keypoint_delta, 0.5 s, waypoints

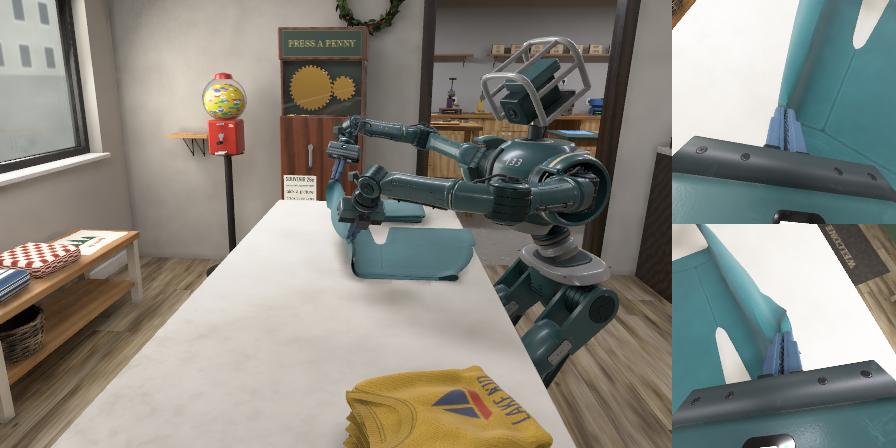R 0 308 1672, -29 78 -55, -94 -13 31, 3. L 42 384 1265, -22 79 58, 97 13 19, 3. Base. Camera 1296, 0 27 96, 100 0 0

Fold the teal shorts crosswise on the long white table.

R558455504503491489511491482 L530477490502492511511491516 B500500500
